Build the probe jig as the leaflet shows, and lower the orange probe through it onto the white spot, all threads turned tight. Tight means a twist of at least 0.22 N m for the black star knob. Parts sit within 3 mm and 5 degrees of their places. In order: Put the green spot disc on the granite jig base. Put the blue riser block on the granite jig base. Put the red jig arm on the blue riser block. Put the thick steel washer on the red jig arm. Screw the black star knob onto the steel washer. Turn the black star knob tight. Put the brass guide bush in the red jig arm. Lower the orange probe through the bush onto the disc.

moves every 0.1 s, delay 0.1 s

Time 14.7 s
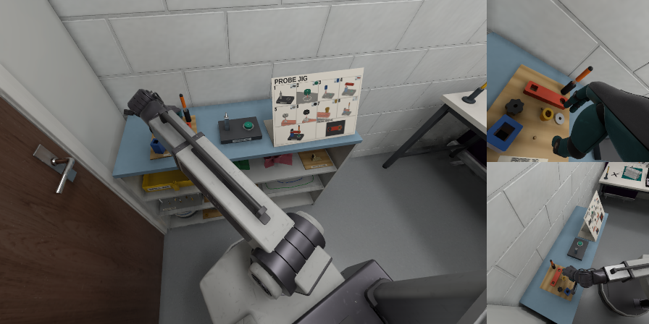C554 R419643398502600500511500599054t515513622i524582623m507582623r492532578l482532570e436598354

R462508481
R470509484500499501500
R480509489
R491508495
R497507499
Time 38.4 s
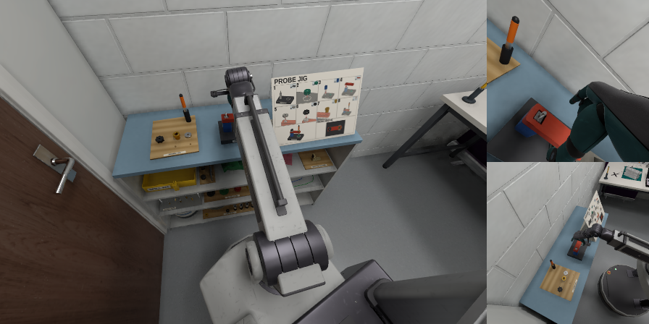C554 R488635422505600501482500598053t515498622i516597621m506537587r492531578l482532570e499592372

R452518493500489502500t500511487i500491492
R452521493499487502500t500510487i500490487
R452524494499485502500t500505491i501490485
R452525494499484502500t501506495i500496493
R452525494499485502500i501497496
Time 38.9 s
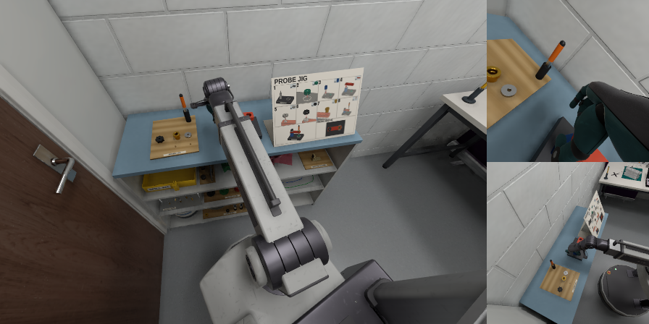C554 R463645418503600501463501593030t515514608i516581610m506537587r492531578l482532570e484600371

R453526495499485502500t500504499i500497499m500499499
R454526495499486502500t500501500i500501500
R459525496499488502500t500501500i499500500
R467523497499491502500t501507498i501494498m500499498r500499497l500500499
R479519498500495501500t501513497i502487496m500498496r500499496l501499497
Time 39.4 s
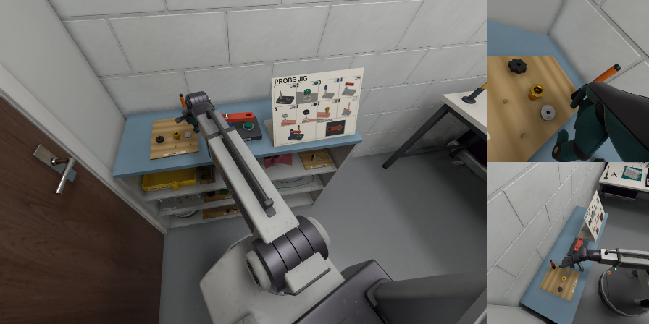C554 R438659415501600499440501580024t516519606i516579607m506536586r492531578l482532570e469611373

R490515499500497501500t500498500i500501499m500501501r499500500l500501501
R498508501i499505500
Ri499507501r500501502l500501502
Rl500500501
hold
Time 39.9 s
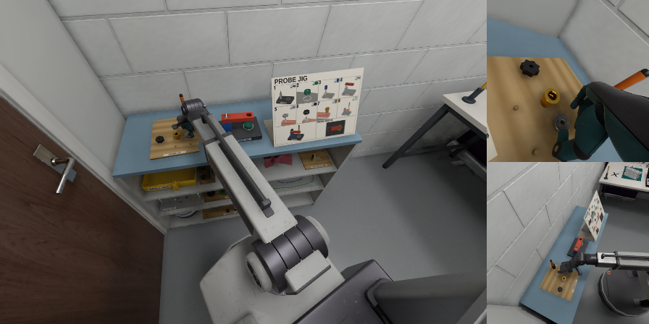C554 R432665414500600499436501577023t516519606i516577605m506537587r491531578l482532570e465616374

hold
R500504500
R501510500501500500500
R501513501
R500513501
R500509501
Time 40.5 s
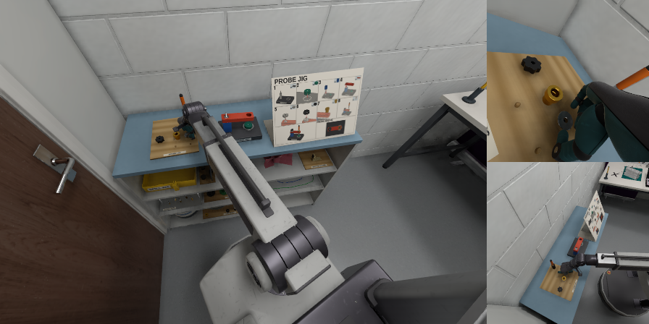C554 R433669414500600500436500577023t516518606i516578605m506537587r492531578l482532570e465620374

hold
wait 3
R500501501t500501500i500499500
Rt500504498i500496500
Rt501504498i501495500
Rt501504498i501495500
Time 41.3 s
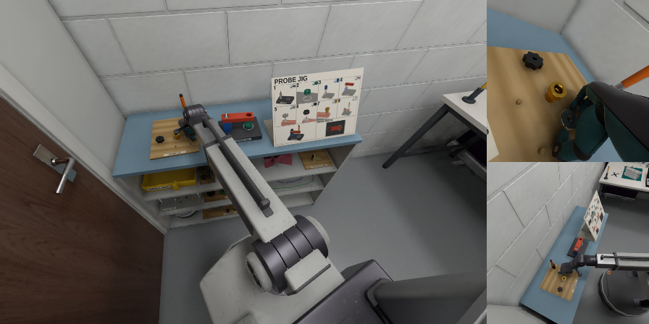C554 R432671414500600500436500577019t516522605i517575605m506537587r492531578l482532570e465621374

Rt501505499i501495500
Rt500505500i500495500
Rt500504500i500495500
R501501500t500499500i500499500
Rt500502499i501496498m500499497r500499497l501500498
Rt500504499i501495498m500498496r500499496l502499496
R500501501t500504499m500498496r500499496
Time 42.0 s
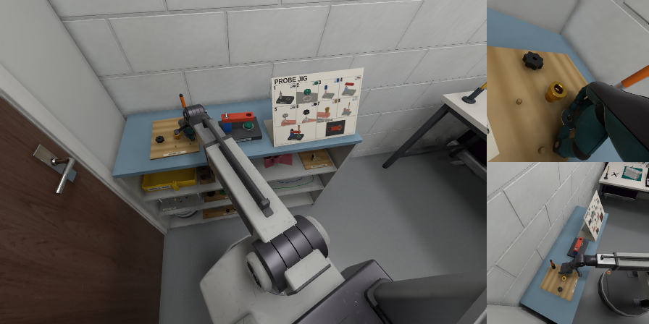C554 R433671414500600500436500577013t517525604i518570605m506536585r492531577l482532569e466621374

Rt501505498i501495498m500498496r500499496l502499496
R500501501m500498496r500499496l501499496
Rm500499496r500499496l501499496
Rt500505499i500495499m500499496r500499496l501500496
Rt500503499i500496499m500499496r500499496
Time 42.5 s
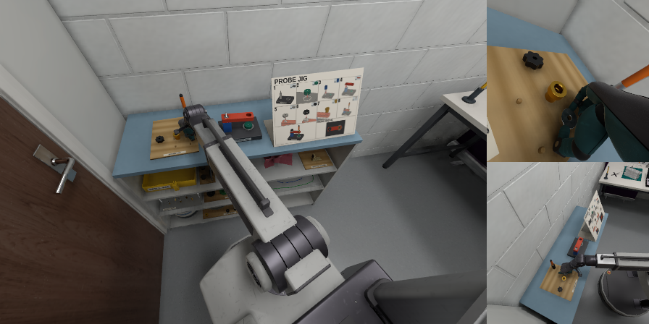C554 R433671414500600500436500577011t517525604i518570605m506533579r492530571l483530562e465621374

R500502501t500504499m501499496r500499496
R500502501m500499496r500500496l500501499
R500501501i501495499m500500497r500500496l500501499
Rt501505499m500500497l500500499
Rm500500497r500500496l500500499
Rt500505498
Rm500500498
R500500501
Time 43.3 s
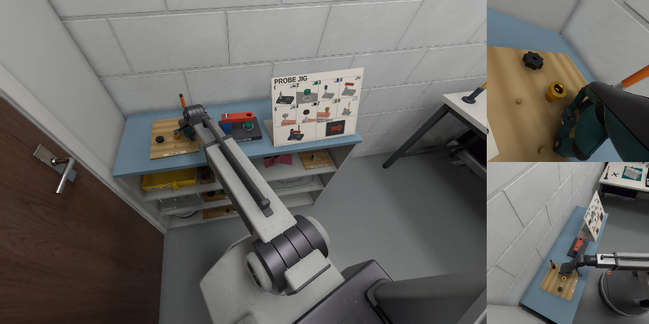C554 R433671414500600500436500577011t517525604i518570605m507532571r492529565l483531557e465621374

R500496501
R501491500t500504499i500496499
R506481501t500502499i500498499m500500503r499501500l501500502
R514471503m500501505r499501502l501500504
R526466504i500497499m500501506r499501503l501500505
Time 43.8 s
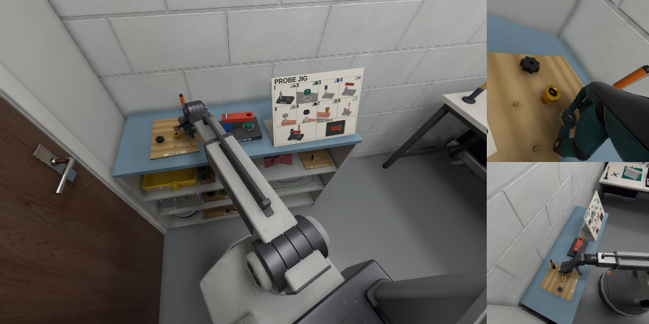C554 R436663415500600500436500577011t517525604i517570605m507532573r492529566l483531558e468614374

R536466504t500503499r500500502
R542466505i501495499m500500501
R544469506t501504498m500500499r500500498l501500500
R545472507i501495498m500500497r500500496l501500499
R546473507t501505498m500500496l500500498
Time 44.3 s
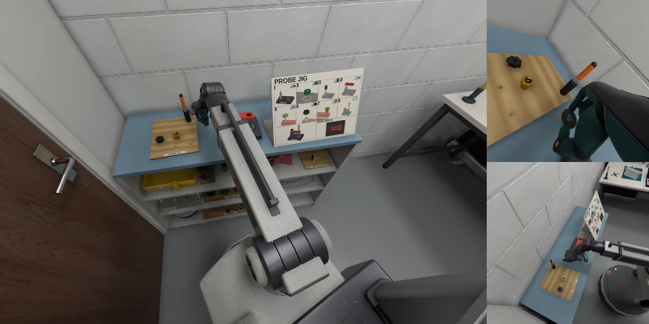C554 R457646417500600500436500577011t518525604i517570606m507533575r492530568l483531560e486600375

R547475506t500505498r500500496l500500498
R545479506m500499497r500500496
R539486506l501500499
R530495505
R519502503
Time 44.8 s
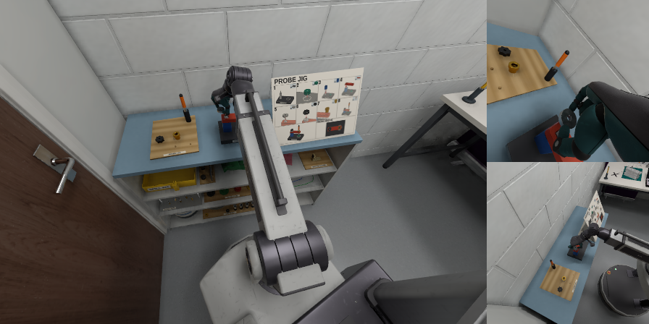C554 R477637419500600500436500577011t518525604i517570605m507532571r492529565l483531557e502593377

R508506502
R502506501
Rt499504499i500496499
Rt499502499i500498500m500501502r499500500l501500502
Rt500502499m500501505r499500502l501500504
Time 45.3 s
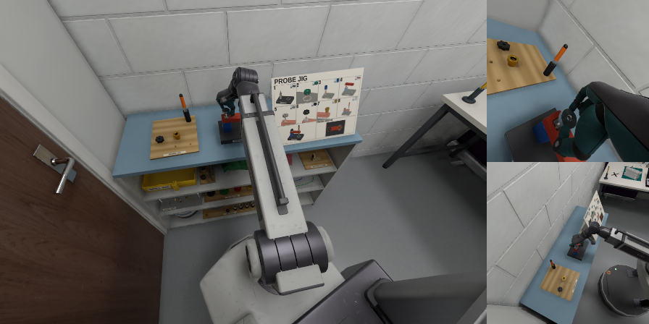C554 R481638419500600500436500577011t517525604i517570605m507532570r492529564l483531557e506594377

Rm500501506r499500503l500500505
R499501500i501497499r500500503l500501505
R499503500499499500500
R499505500
R500505501
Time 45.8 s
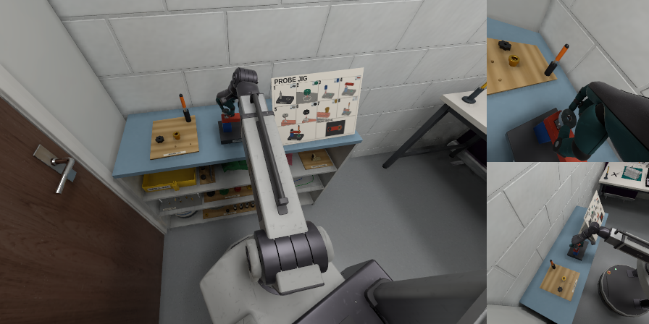C554 R481639419500600499435501576012t517525604i518570606m507533577r492529569l482531562e505595377

R500505501m500500502r499500500
R500506501
R500506500
R500505500
R500506501
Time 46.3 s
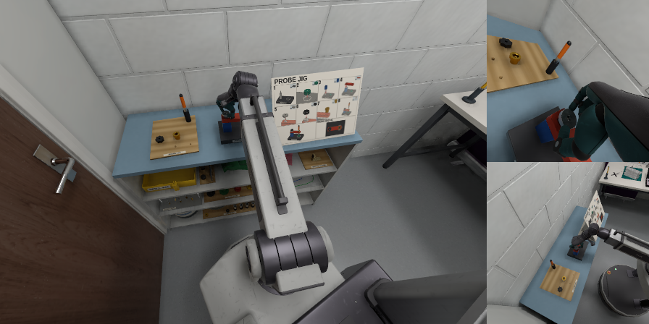C554 R481642419500600499435501576011t517525604i518570606m507533578r492529570l482531563e505597377

R500506501
R500506501
R500504500
R500502500
hold
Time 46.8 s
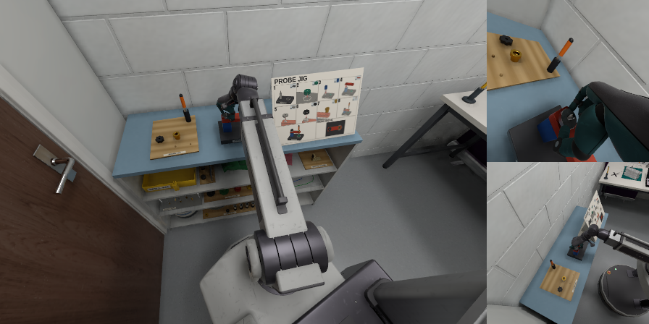C554 R481645419500600499435501576011t517525604i518570606m507533578r491529570l482531563e506600377

hold
Rt500501499i500498499
R500500501t500501500i500499500
Rt500499500i500501500l500500501
Rl499500500
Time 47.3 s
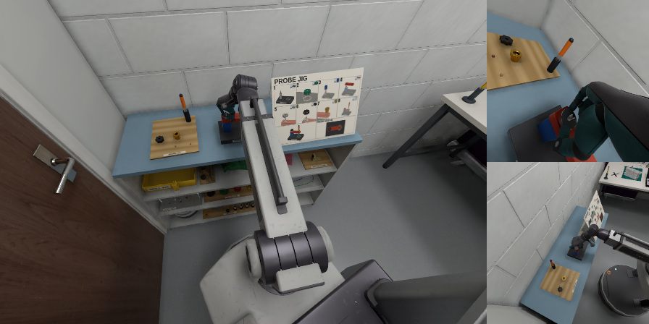C554 R481645419500600499435501576012t517525604i518570606m507533578r491529570l482531563e506600377

Rt500498500i500502500l501500500
Rl501500500
Rt499496501i499505500
R499497501t499495502i499507500m500501504r500501503l500500503
R499494501m500502506r500500504l501500505
R500489501i500502500m500502506r500500505l500501506
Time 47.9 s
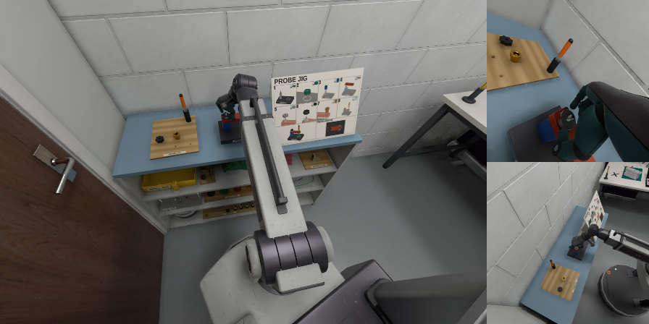C554 R481644419500600499435501576022t516519606i517578606m507534582r491530573l482531565e505598377

R500484501m500502504r500501503l500501505
R500484500i500499500r500501503l500501502
R500489500m499501502r500501502l501501502
R500495501l501501502
R500498501m500500501
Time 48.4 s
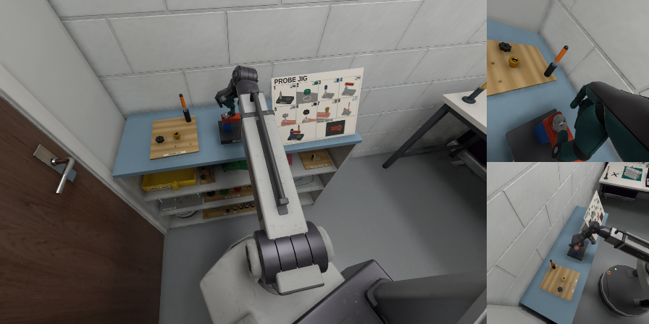C554 R481637419500600499435501576023t516518606i517578606m506536586r491531577l482532569e505593377

hold
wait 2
Rt500499501i499501502
Rt501495507i498508509
Rt501486513i498517513
Rt499478514i500522510
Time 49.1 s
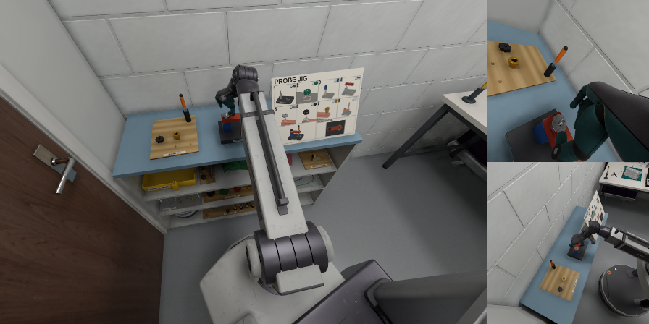C554 R481637419500600499435501576033t517512613i515586615m506536587r491531578l482532570e505593377

Rt498479508i501516504
Rt499486503i501509500
Rt500493500
Rt500497500
Rt499500500
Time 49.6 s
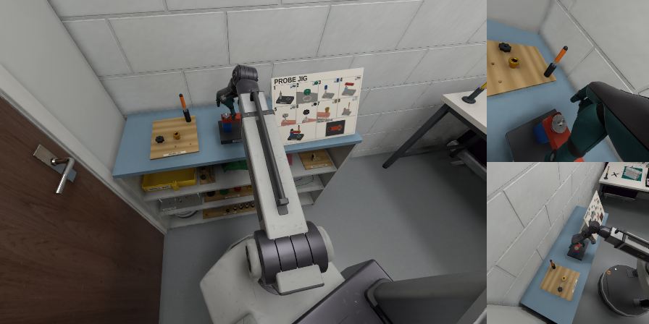C554 R481637419500600499435501576064t516491622i515603619m506536587r491531578l482532570e505593377

R497498501t499505500i500497501
R493495500t500509500i500494502
R483495498t500511500i500491503
R470496495t500511500i500490503
R459498493t500511500i500489502
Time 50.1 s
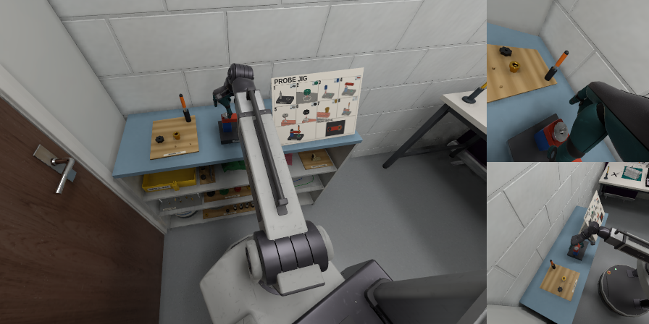C554 R475635418500600499435501576050t515501622i516596621m506536587r491531578l482532570e502592377

R452502492t500511500i500489502
R450506492t500509500i500490501
R449509492t500501500
R450511492500500501500i500491500m500499498r500500498l501500499
R450513492t500494500i500499500m499500500r500501500l500500501
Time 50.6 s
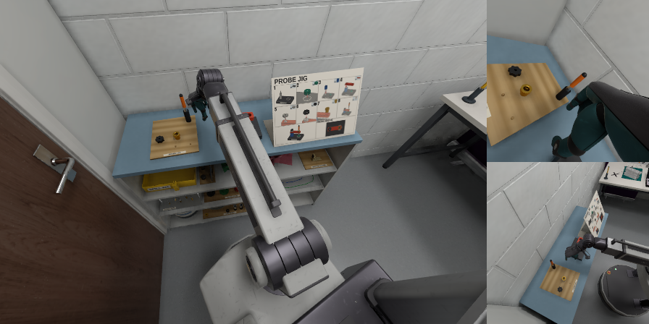C554 R447638413501600499435501576031t515511622i516580623m507536586r491531578l482532570e477594373

R451515492t500499500r499500500
R451515492t500504500m500501501r500500501
R451517492i499501500
R452518492t500503500i500497500r500500499
R453519493t500506499i500492500m500499497r500499496l501500498
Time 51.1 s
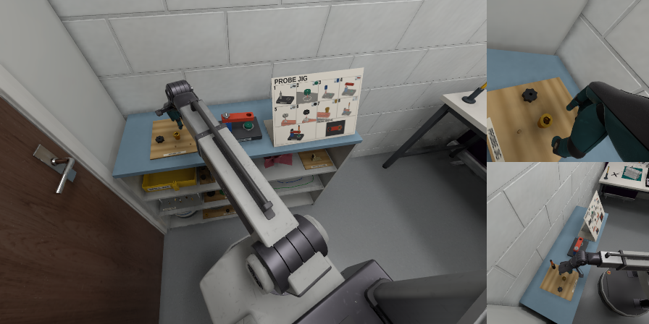C554 R420647409501600499435501576030t515513622i515580623m506536587r491532579l482532571e455601370

R455519493501501501500t500500499i500501500m499500500r500500499l501500500
R461519494t500501500m500500501
R469519495
R480517497
R491513499
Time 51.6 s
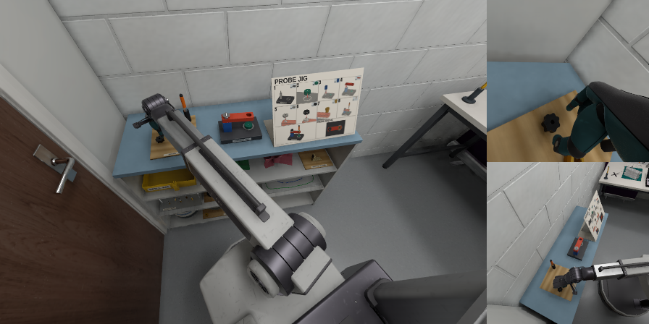C554 R401657406500600500436500577028t515515622i515581623m506536587r491532578l482532570e438609368

R498508500
hold
hold
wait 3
R501499501
hold
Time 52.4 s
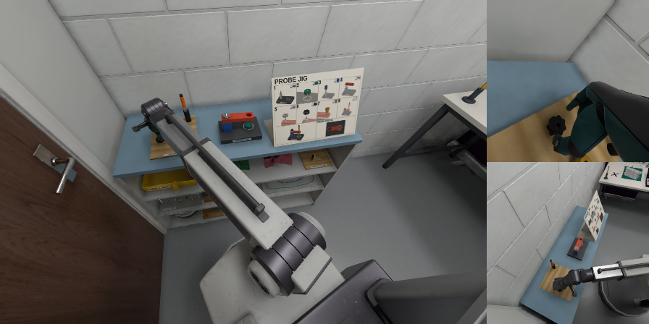C554 R401659405500600500436500577028t515515622i515581623m506536587r491532578l482532570e438611368

hold
R501501501
R501504500
R500507500
R500511500499499500500
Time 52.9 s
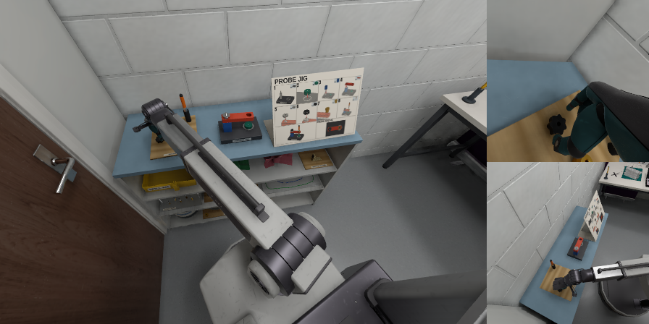C554 R401661405500600500436500577028t515515622i515581623m506536587r491532578l482532570e438612368

R501514500t500501500
R501512501t500505500i500496500
R500508501t500508500i500493500
R500504501t500510500i500490500
Ri500490500
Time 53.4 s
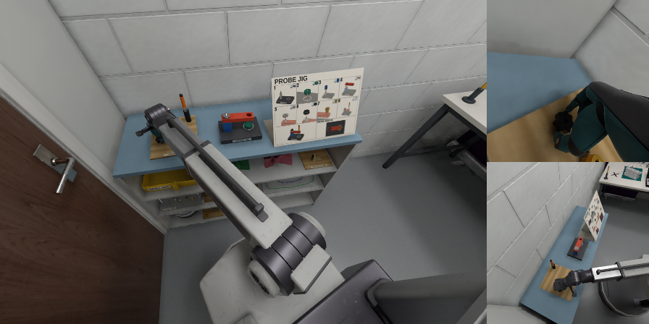C554 R401666405500600499435500576018t515522622i515574623m506536587r491532578l482532570e438617368

Rt500505500
Rt500500499i500494499m500500499
Rt500507497i501489498m500499497r500499497l501500498
Rt501513495i502484497m500498496r500499496l501499496
R501499500t502516496m500498496r500499496l502499496
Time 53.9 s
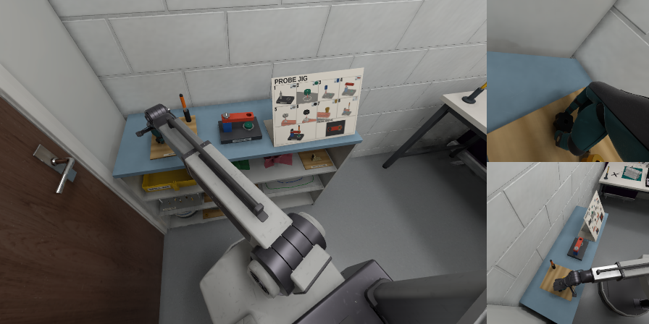C554 R401666405500600499435500576015t515522622i515569623m506535585r492531576l482532568e438617368

R501493501m500498496r500499496l502499496
R503487501m500498496r500499496l502500496
R513481503t501515496m500499496r500499496l501499496
R526476505m500499496r500499496l501499496
R538474508m500499496r500499496l500500497
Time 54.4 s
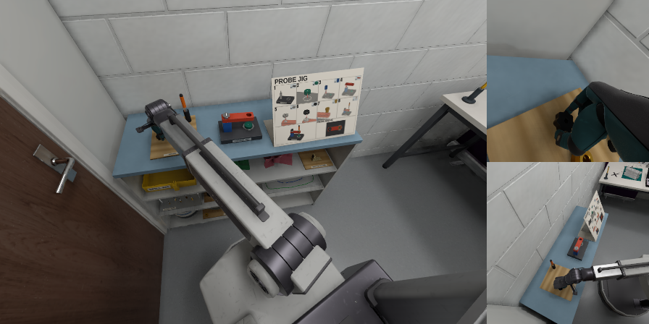C554 R406658406500600500435500576013t515523622i515569623m507533579r492529571l484530561e443610369

R546474509m500499496r500499496
R549475510m500499496r500499496l500501498
R550476510m500499496r500499496
R550477510
R551477510t501514496m500500497r500500497l500500499
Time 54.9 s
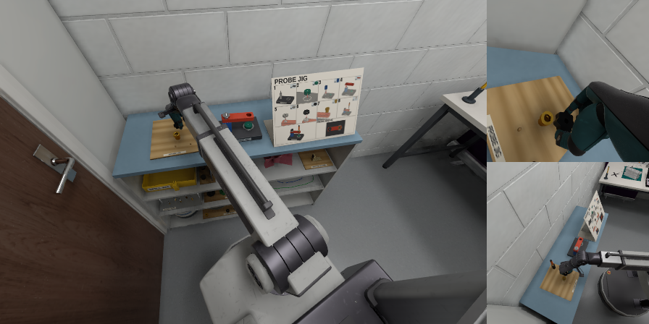C554 R429646410499600500435500576012t515523622i515570623m507532573r492528567l483531558e461601371

R551478510
R551479510
R552480511m500501498r500501498
R552482511500501499500
R551485510
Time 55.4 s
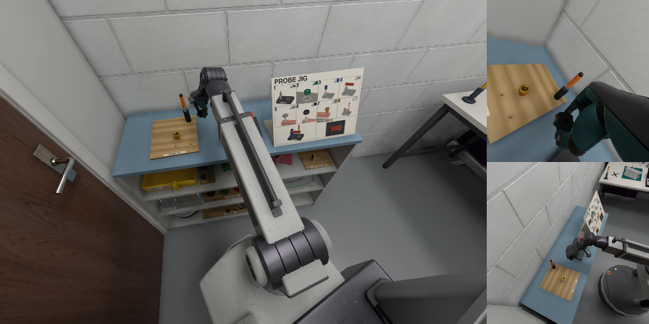C554 R460633416499600500436500577013t515523622i515570623m507533570r492529565l483531557e489590375

R550488510
R543495509
R534502507
R519507504
R508508502
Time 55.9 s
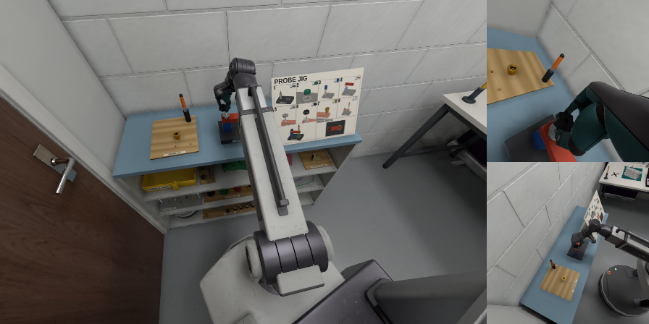C554 R479631419500600500436500577013t515523622i515570623m507533570r492529564l483531557e503588377

R502505501
R500502501
hold
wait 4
R499500501
hold
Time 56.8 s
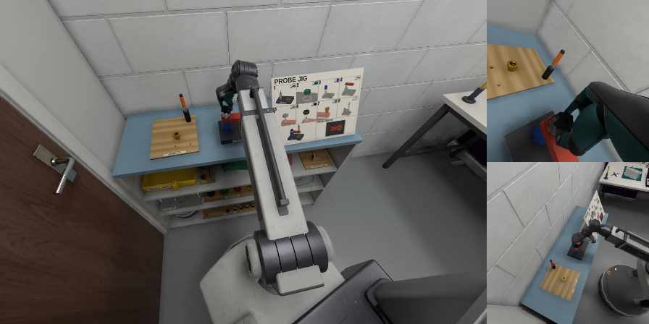C554 R480633419500600500436500577013t515523622i515570623m507533570r492529564l483531557e505590377

hold
hold
R500502501
R500504501
R500505500501500499500
R500506500
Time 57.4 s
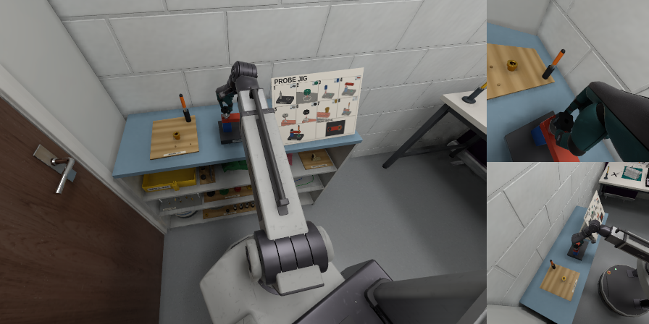C554 R480634419501600500436500577013t515523622i515570623m507533570r492529564l483531557e505591377

R500506500
R500506501
R500506501
R500505501
R500503500
